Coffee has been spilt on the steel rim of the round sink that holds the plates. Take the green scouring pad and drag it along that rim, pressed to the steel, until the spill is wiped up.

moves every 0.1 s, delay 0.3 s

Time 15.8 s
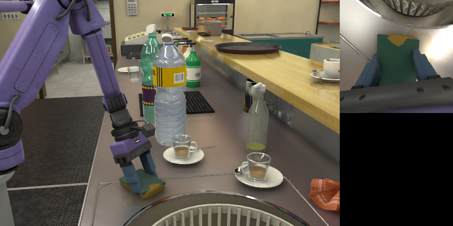C519 R485610431532593480447499415058e449494424

R515500517
R512501514
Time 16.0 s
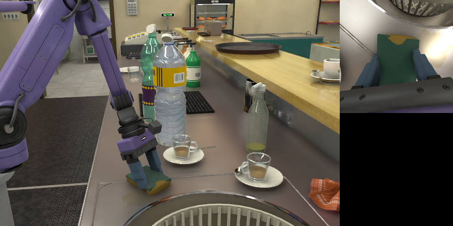C519 R488609435531593480448499415058e451495427

R507501508
R503500503
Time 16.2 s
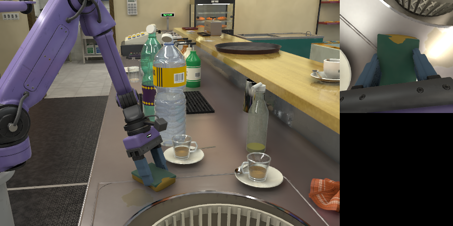C519 R491609439532593480447499415058e452496429

hold
hold
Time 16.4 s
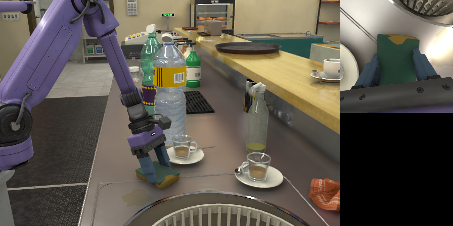C519 R493610440531593480447499415058e453496430

R501499501
R501497501500500500523
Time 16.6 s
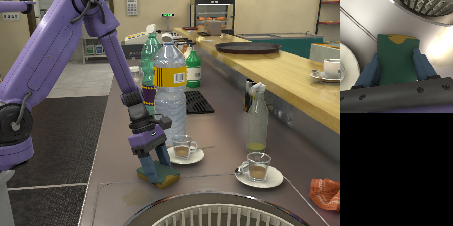C519 R493609440532593480447499415058e453496430

hold
hold
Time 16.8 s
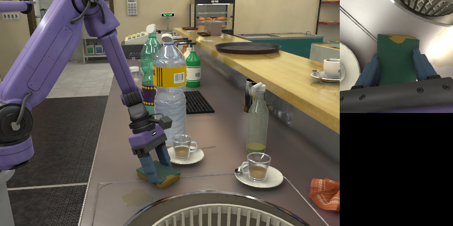C519 R493609440532593480448500415058e453496430

hold
hold
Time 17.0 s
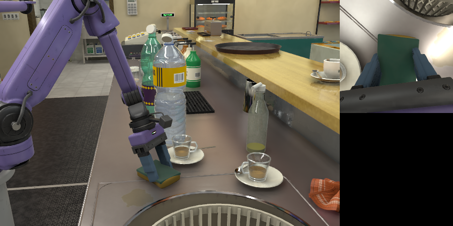C519 R493609441532593480447499415058e453496430

hold
R500498500
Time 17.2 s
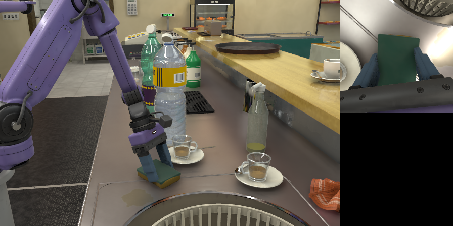C519 R493609441532593480447499415081e453496430

R500491500
R500483500501500500513
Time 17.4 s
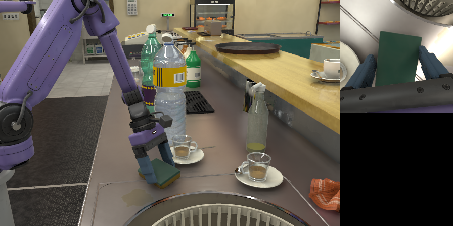C519 R493609441532593480447499415081e453496430

R499472501
R497463502
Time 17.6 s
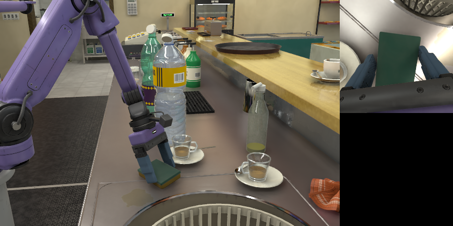C519 R493607441532593480447499415081e452495430

R495459503
R493460504
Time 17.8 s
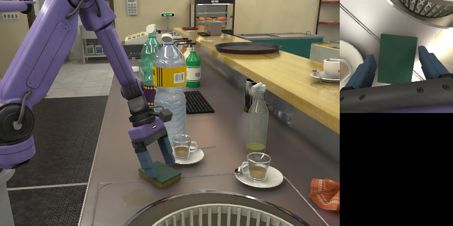C519 R493601441532593481447500415081e449491427

R494470504
R496480503
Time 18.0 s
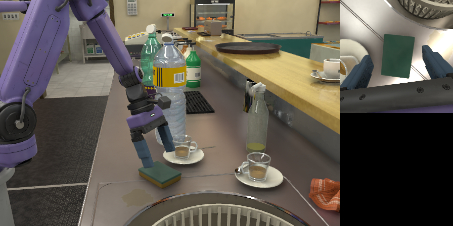C519 R492592442532593481447500415094e444486423

R499490501
hold
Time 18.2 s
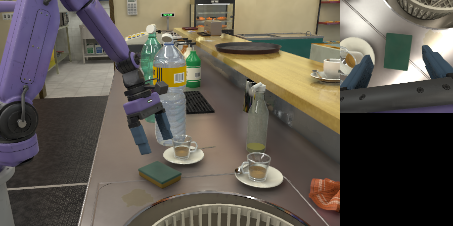C519 R490586442532593481448500415094e441484421

hold
R500501500
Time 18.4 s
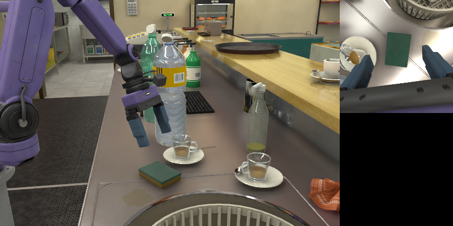C519 R490582443532593481448500415094e438483418

hold
hold
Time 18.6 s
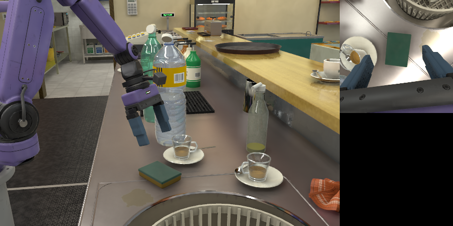C519 R490582443532593481447500415094e438483418

hold
hold
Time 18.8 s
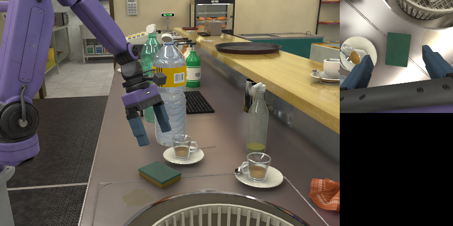C519 R490582443532593481447500415094e438483418

hold
hold
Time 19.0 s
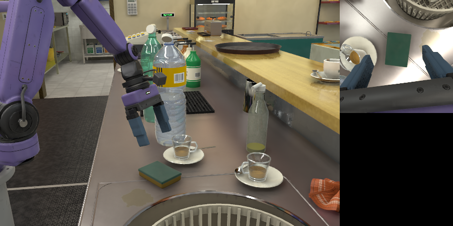C519 R490582443532593481448500415094e438483418

hold
hold
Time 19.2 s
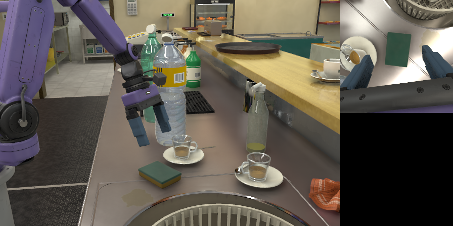C519 R490582443532593481448500415094e438483418

hold
hold
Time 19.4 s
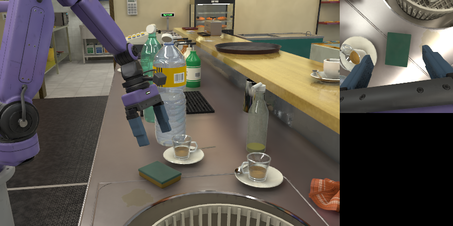C519 R490582443532593481448500415094e438483418

hold
hold
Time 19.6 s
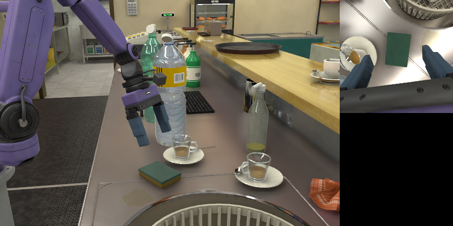C519 R490582443532593481448500415094e438483418

hold
hold
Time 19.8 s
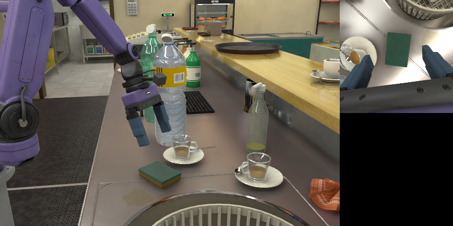C519 R490582443532593481448500415094e438483418

done
